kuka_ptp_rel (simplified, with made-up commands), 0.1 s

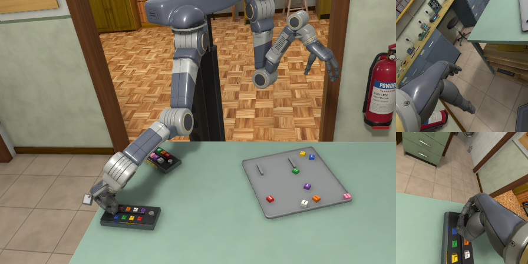R joints 65 55 10 40 -45 -101 97, 166 -733 26, -1 0 -100, -99 -12 1, 3, tips 19 34 106, 18 59 108, 7 45 63, -10 43 56, -22 42 51. L joints -23 12 26 138 -3 -111 -7, 371 200 138, 0 0 -100, -100 0 0, 96, tips 15 12 123, 21 -106 124, 4 -106 125, -13 -107 122, -28 -104 102. Torso joints 558. Base. Camera 940 -1014 775, -62 56 -55, 72 68 -12

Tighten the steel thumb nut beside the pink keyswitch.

R: PTP_REL {A1 -0.02, A2 -0.31, A3 -0.09, A4 0.67, A5 0.00, A6 0.04, A7 -0.40}
R: GRIP(0.0)
R: SET_thumb({thumb_x -0.2, thumb_y -1.6, thumb_z 0.6})
R: SET_index({index_x 0.0, index_y 2.5, index_z 1.6})
L: PTP_REL {A1 0.03, A2 -0.02, A3 0.03, A4 -0.01, A5 0.05, A6 0.03, A7 -0.02}
